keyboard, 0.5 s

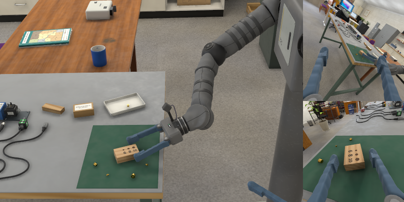R -96 904 1064, -92 28 -29, -30 0 95, 79. L 181 747 635, -86 7 51, 45 -39 81, 124. Camera 932, -2 56 83, 100 4 0

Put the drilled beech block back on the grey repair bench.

R> d32 r38 w10 i1 l2
